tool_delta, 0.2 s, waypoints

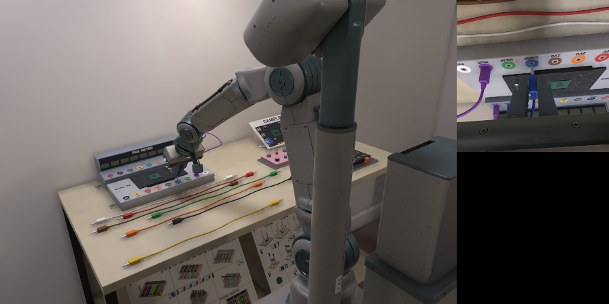R -182 494 1049, -33 80 50, -84 0 -55, 11. Base. Camera 570, -2 39 92, 100 5 0

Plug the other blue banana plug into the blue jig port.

R506500508500501500489
